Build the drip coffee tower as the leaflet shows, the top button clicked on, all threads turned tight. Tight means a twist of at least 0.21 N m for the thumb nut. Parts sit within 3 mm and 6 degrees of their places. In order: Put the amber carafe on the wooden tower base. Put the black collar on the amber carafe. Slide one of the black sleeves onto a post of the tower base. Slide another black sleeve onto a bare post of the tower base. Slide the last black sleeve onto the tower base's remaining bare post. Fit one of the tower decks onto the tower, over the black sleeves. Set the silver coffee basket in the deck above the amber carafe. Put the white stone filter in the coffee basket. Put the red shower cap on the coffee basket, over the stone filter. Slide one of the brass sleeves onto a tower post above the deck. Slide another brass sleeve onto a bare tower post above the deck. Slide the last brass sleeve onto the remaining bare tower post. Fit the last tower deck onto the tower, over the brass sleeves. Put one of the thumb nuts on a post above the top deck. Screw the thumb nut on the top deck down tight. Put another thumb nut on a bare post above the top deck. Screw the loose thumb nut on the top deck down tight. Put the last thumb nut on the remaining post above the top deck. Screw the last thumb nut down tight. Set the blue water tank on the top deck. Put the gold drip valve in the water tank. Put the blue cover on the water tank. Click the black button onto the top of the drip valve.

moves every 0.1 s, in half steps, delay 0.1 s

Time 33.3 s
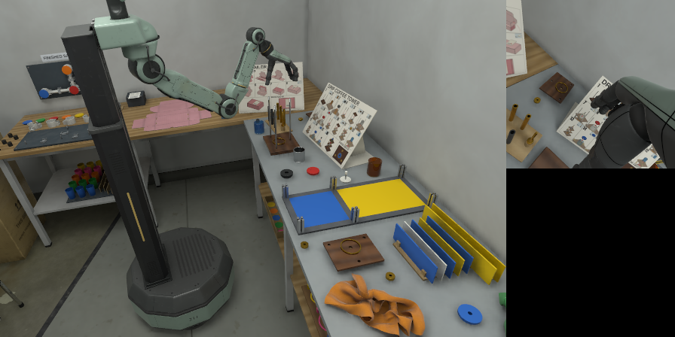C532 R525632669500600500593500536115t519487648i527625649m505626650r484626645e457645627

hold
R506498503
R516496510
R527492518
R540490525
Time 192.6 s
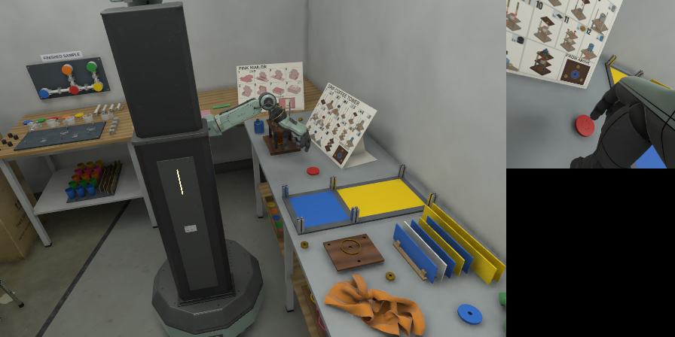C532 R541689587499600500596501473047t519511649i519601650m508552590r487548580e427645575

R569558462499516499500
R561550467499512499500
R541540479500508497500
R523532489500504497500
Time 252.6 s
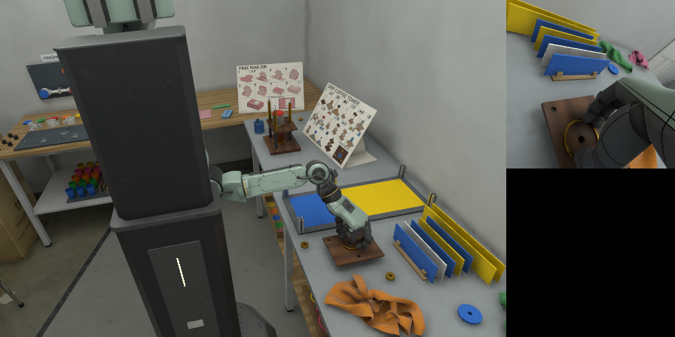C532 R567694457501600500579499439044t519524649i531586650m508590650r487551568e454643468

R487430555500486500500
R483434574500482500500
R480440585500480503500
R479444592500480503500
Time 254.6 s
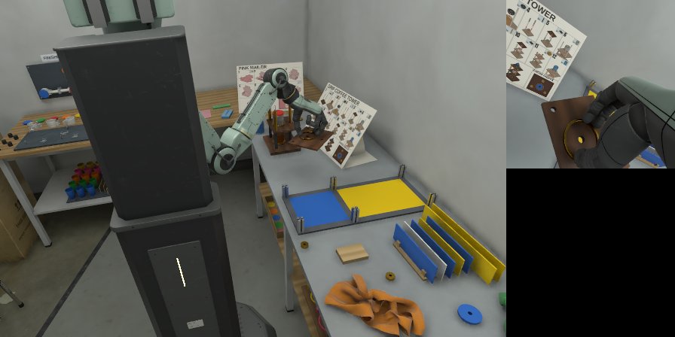C532 R543645558501600499599499515044t519524649i531586650m508589650r487552567e462635499

R476468600500478500500
R475470599501478499500
R475472599503476500500
R476472600503476500500
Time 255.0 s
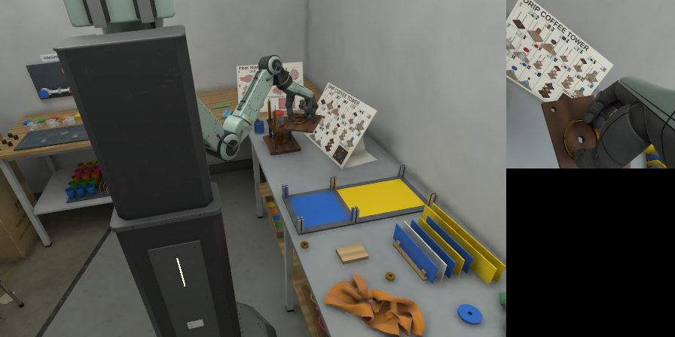C532 R537638580501600499595500532044t519524649i531586650m508589650r487552567e465629511

R476472600501476499500
R475474602501476499500
R475476602501476501500
R475478602501476501500
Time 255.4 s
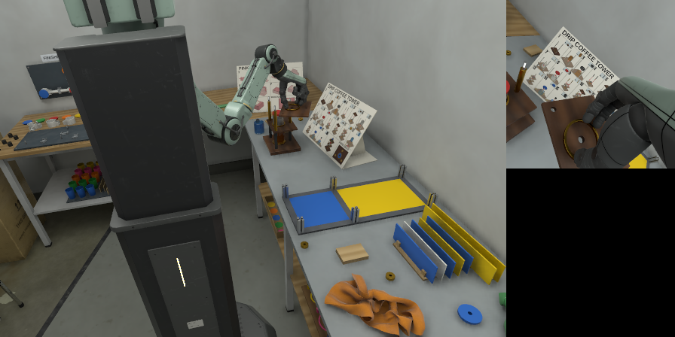C532 R532633603501600499587500549044t519524649i531586650m508589650r487552567e467621523

R475480602503476500500
R476482600503476500500
R476484603503476500500
R475490605503476497500
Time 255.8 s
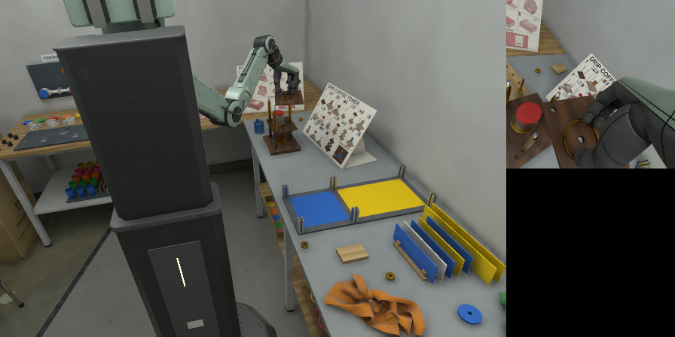C532 R526629626500600499577500564044t519524649i531586650m508589650r487552567e468609535

R475498602503476497500
R479510589503480500500
R483520574503484500500
R490526550503488500500
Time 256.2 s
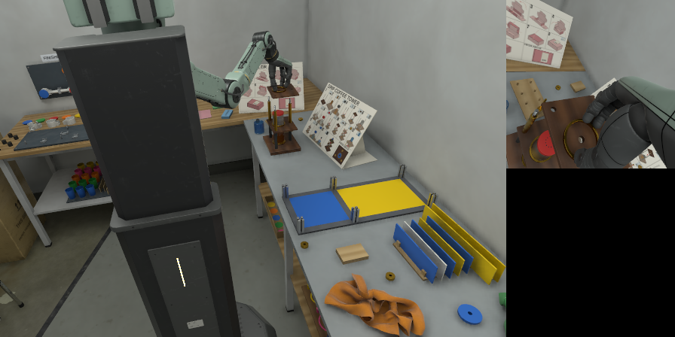C532 R521631645501600499566500576044t519524649i531586650m508589650r487552567e468597546

R496526527503494500500
R500524508
R501518501
R501510499
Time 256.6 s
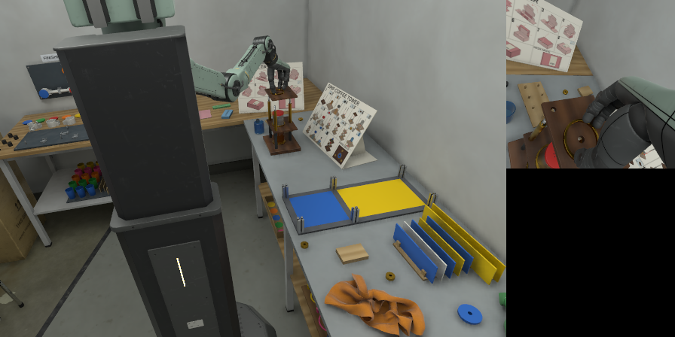C532 R521636649500600500563500577044t519524649i531586650m508589650r487552567e468595547

R501502499501500499500
hold
hold
R499510499501500501500
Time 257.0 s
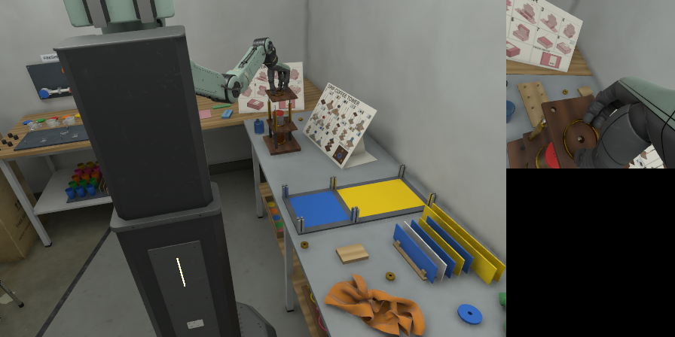C532 R521637649501600501563499577044t519524649i531586650m508589650r487552567e468595546

R500522497
R501524499
R501518499
R500514500501502501500
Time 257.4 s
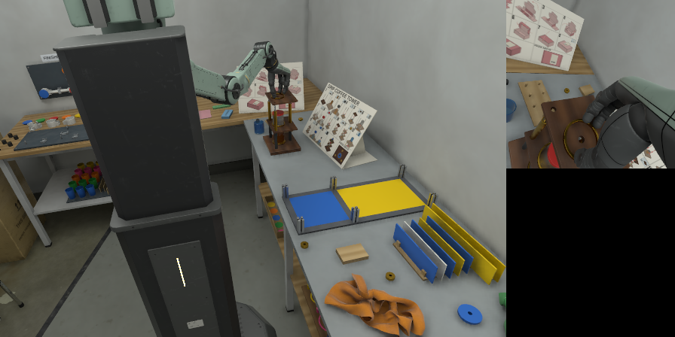C532 R521641649500600501563499577044t519524649i531586650m508589650r487552567e468597546

R499512499
R499510499500500500500
R500508500
R500504500
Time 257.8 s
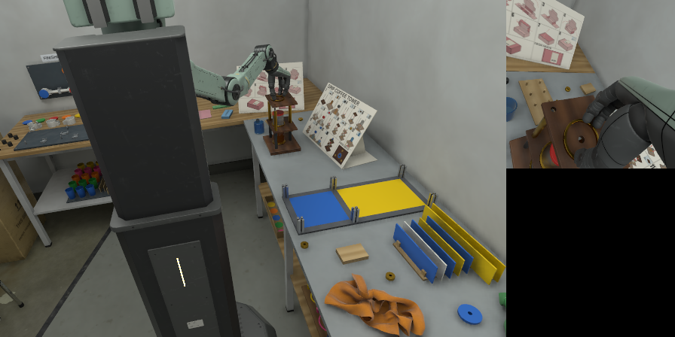C532 R521644649500600501564499577044t519524649i531586650m508589650r487552567e468597545

R500500500
hold
hold
R500506500
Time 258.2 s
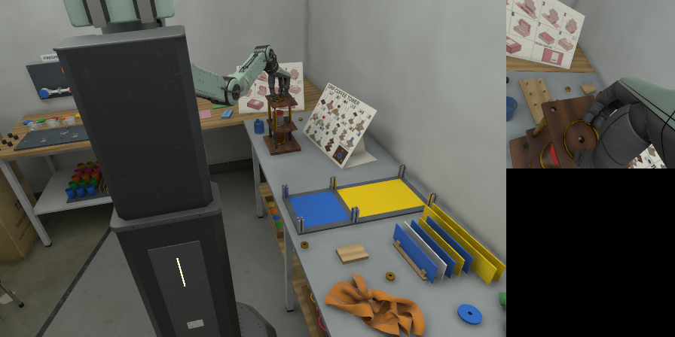C532 R521644649500600501564499577044t519524649i531586650m508589650r487552567e468597545

R500516500
R500518500
R500514500
R500510500
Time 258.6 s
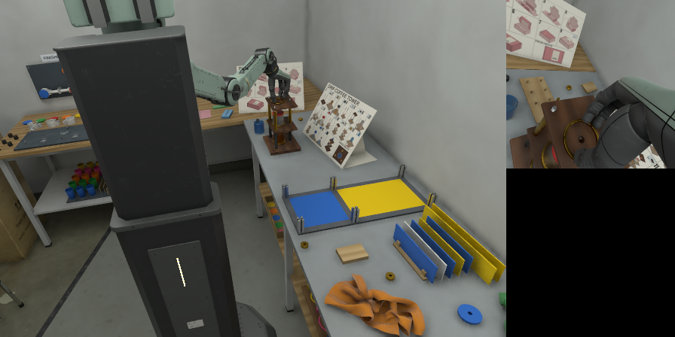C532 R521647649500600501564499577044t518524649i531585650m508589650r487552567e467597545

R499514499
hold
R500516500
hold
